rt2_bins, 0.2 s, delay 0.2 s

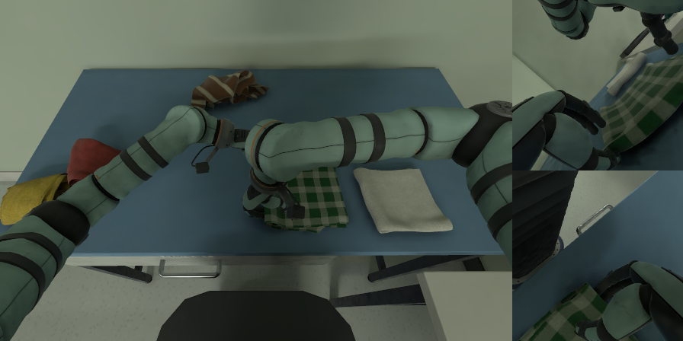R 347 -35 832, -1 -50 -86, 0 86 -50, 32, tips 13 17 104, 17 62 105, 3 62 105. L 480 -34 832, 0 -50 -87, 0 87 -50, 33, tips 13 -16 105, 18 -61 106, 3 -62 105. Base. Head 0 48. Camera 166 0 1298, 52 0 -86, 0 -100 0

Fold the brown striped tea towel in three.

0 128 134 131 130 128 128 154 128 128 128 128 128 128 128 128 128 128 134 132 130 128 128 152 128 128 128 128 128 128 128 128 128 128 128 128 128 128
